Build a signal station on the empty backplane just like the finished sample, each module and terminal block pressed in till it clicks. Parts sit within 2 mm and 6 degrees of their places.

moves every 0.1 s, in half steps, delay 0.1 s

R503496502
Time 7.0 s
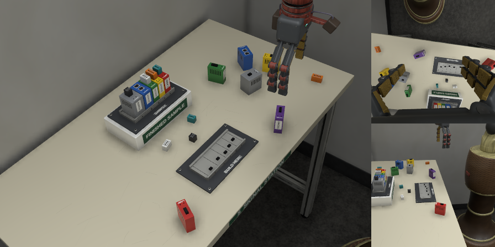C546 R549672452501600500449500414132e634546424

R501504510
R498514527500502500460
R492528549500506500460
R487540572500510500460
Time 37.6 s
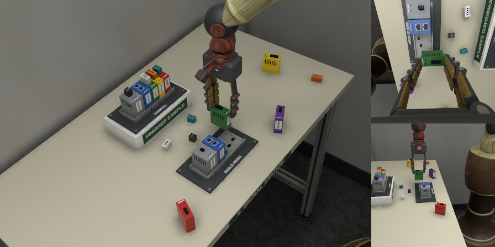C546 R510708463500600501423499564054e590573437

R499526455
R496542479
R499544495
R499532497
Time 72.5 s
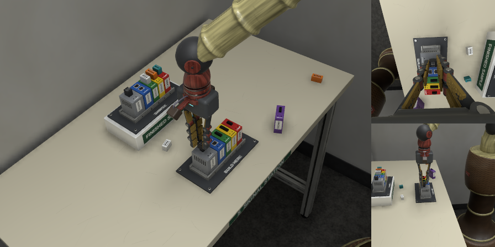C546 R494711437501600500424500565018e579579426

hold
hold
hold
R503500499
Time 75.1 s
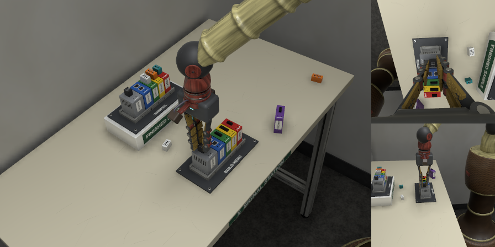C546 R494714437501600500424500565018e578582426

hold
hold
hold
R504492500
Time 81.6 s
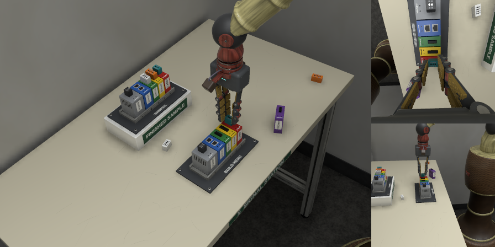C546 R514713460500600500424500565023e590573437

hold
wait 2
R504504500
R502510501
R502516501
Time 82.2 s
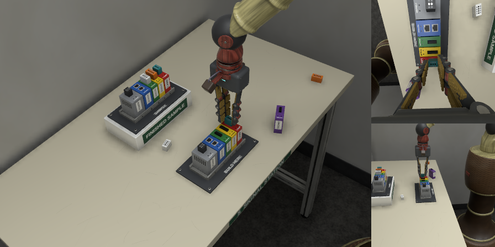C546 R514713460500600500424500565023e590573437

R502520501
hold
hold
R502510501
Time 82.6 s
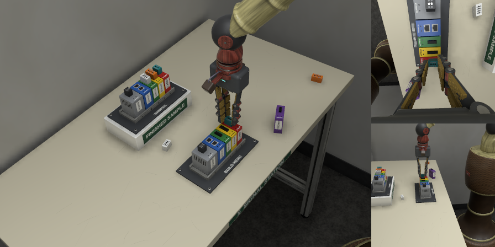C546 R514713460500600500424500565023e589574437

R502504501500500500514
R502502501
hold
hold
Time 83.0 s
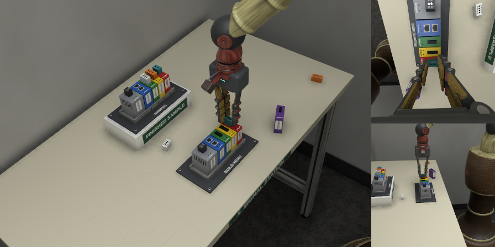C546 R514713460501600500424501565023e589574437

hold
hold
R507494500
hold
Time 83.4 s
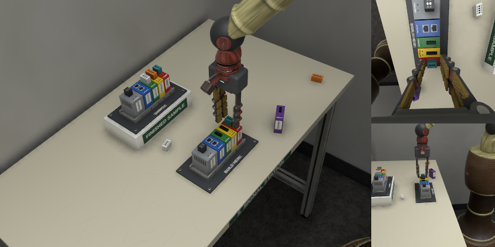C546 R514714461501600500424500565037e589574437

hold
hold
hold
hold
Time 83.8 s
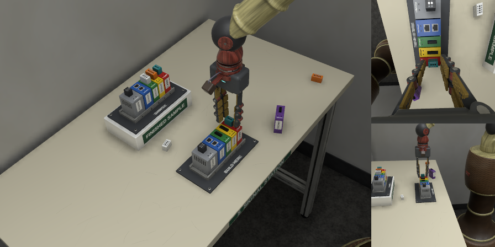C546 R514714460500600500424500565037e589574437

R503476499
R500456500500496500516
R484446500502482501500
R468456499500464500500
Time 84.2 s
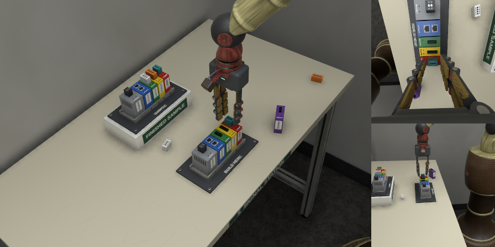C546 R514710460500600500424500565037e591572436

R450476498500448500500
R438492498500436500500
R438506495500430500500
R439510496500430500500
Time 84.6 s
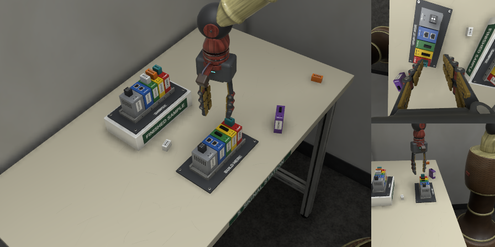C546 R504705460500600500407500536053e587574436

R444514496500432500500
R445516497500430500500
R443518498499430502500
R443520498501430503500
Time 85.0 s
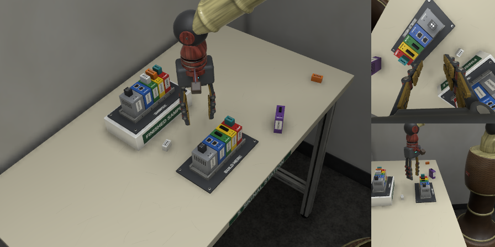C546 R492708459501600500401501486053e578583436

R444522496501432503500
R447524496501430503500
R448528497499430502500
R450530498500434500500
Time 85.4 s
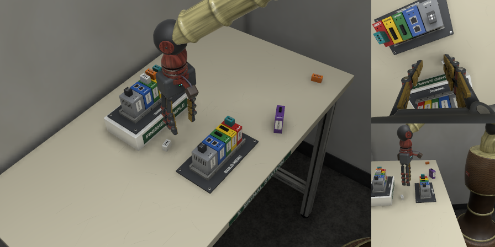C546 R479714459500600500419500441053e570593437

R456534499502444501500
R464536497501458503500
R478532498501476503500
R491522499499490502500
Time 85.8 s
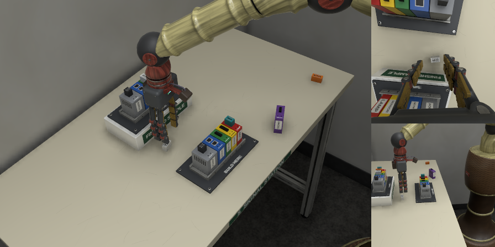C546 R469721458501600500449500414053e562605437

R500510500
hold
R502496501501500503500
hold
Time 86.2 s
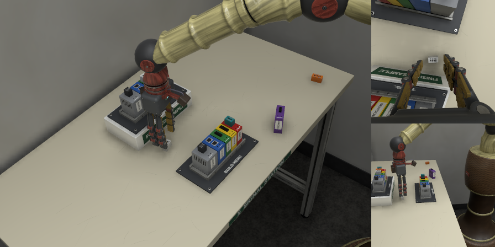C546 R468725458501600500453500412053e561608437

hold
R502508501
R500518500
R502526501
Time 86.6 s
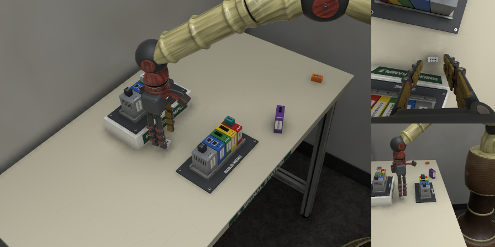C546 R467726458500600500453500411053e561609437

R502524501
R504520500
R504512500500500500467
R504506500
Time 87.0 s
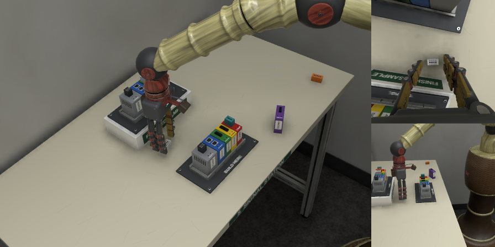C546 R467732458500600500453500412053e559612437

R504504500
hold
hold
hold
